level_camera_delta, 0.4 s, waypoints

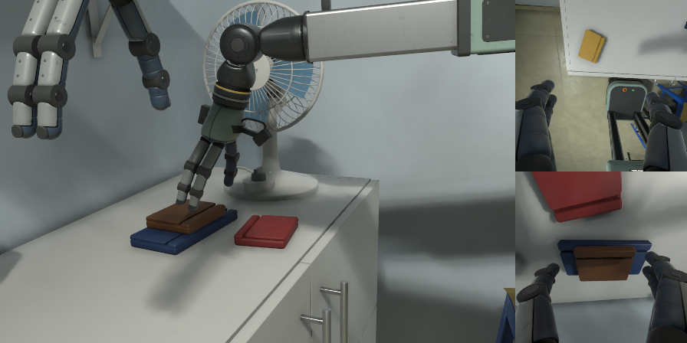R -88 239 857, -27 96 10, -41 -3 -91, 124, tips 0 -71 146, 12 70 147, -12 70 147. L -124 46 429, 0 100 0, 41 0 91, 126, tips 0 75 145, 12 -74 147, -12 -74 147. Camera 1122, -1 24 97, 100 3 0

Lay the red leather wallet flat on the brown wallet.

R587512480495485485492t500506501i500495501m500495501 L500500500
